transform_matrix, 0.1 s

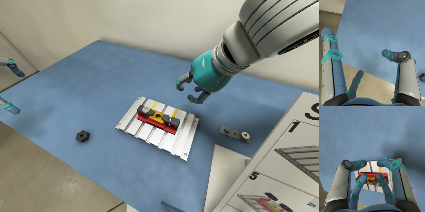R 380 -119 126, 42 19 -89, -91 5 -42, 34, tips 0 -24 123, 23 0 123, 0 23 123, -24 0 123. L 428 372 157, 48 11 -87, 45 -88 14, 61, tips 0 37 123, 92 0 112, 0 -37 123, -96 0 109. Base. Head -6 52. Camera 151 -8 352, 61 -6 -79, -10 -99 0
right matrix: 0.033 -0.907 0.419 0.380 -0.980 0.053 0.191 -0.119 -0.196 -0.417 -0.888 0.126; gripper: 0.034; thumb: 0.000 -0.024 0.123; index: 0.023 0.000 0.123; middle: 0.000 0.023 0.123; ring: -0.024 0.000 0.123
left matrix: 0.751 0.450 0.482 0.428 0.459 -0.882 0.108 0.372 0.474 0.140 -0.869 0.157; gripper: 0.061; thumb: 0.000 0.037 0.123; index: 0.092 0.000 0.112; middle: 0.000 -0.037 0.123; ring: -0.096 0.000 0.109
base: 0.000 0.000 0.000
head: -0.103 0.908

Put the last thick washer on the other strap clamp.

right matrix: 0.011 -0.936 0.351 0.355 -0.989 0.041 0.139 -0.167 -0.145 -0.349 -0.926 0.112; thumb: 0.000 -0.023 0.123; middle: 0.000 0.024 0.123
left matrix: 0.751 0.451 0.482 0.428 0.459 -0.882 0.109 0.372 0.474 0.140 -0.869 0.157; gripper: 0.062; index: 0.096 0.000 0.109; middle: 0.000 -0.038 0.123
